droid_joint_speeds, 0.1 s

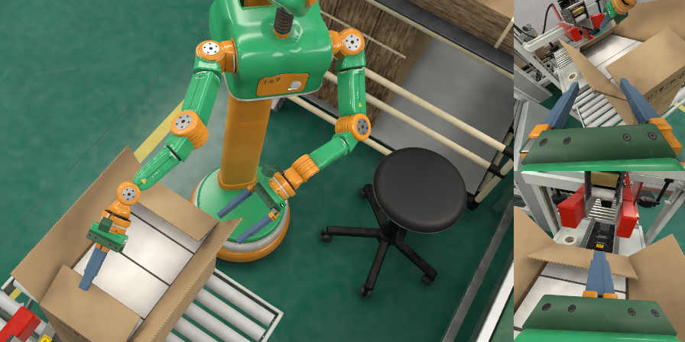R joints 94 18 116 46 129 23 -70, 554 -553 1048, 71 -54 -45, -61 -80 0, 0. L joints 60 1 -63 73 -118 34 -25, 468 -197 1048, 38 -85 -36, -92 -31 -24, 80. Torso joints 842. Camera 1079 -425 2481, -46 20 -87, 21 97 11

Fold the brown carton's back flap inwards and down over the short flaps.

[-0.43, -0.05, -0.07, -0.03, 0.88, -0.02, -0.46, 1.00, 0.03, -0.40, -0.28, -0.57, 0.07, -0.35, -0.68, 0.00, 0.000]
